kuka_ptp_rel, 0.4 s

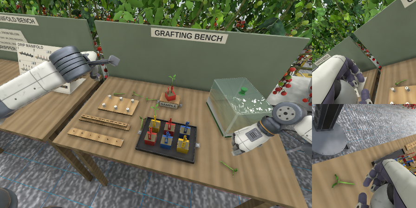R joints 57 54 -65 98 96 -83 -86, 482 -240 123, 18 -12 -98, -52 83 -20, 5, tips 18 32 106, 18 62 108, 6 43 74, -10 40 66, -21 39 60. L joints 51 68 -39 127 28 -92 69, 548 374 343, 35 18 -92, -81 -43 -40, 6, tips 17 -32 106, 18 -62 107, 6 -44 74, -10 -40 66, -22 -39 59. Torso joints 771. Base. Head 15 45. Camera 129 21 665, 68 18 -71, 26 -97 0

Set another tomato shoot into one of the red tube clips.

R: PTP_REL {A1 -8.32, A2 -1.61, A3 2.66, A4 -7.97, A5 9.26, A6 1.21, A7 -33.97}
R: GRIP(5.9)
L: PTP_REL {A1 -0.03, A2 0.10, A3 0.09, A4 0.00, A5 0.10, A6 0.07, A7 -0.02}
L: GRIP(5.9)
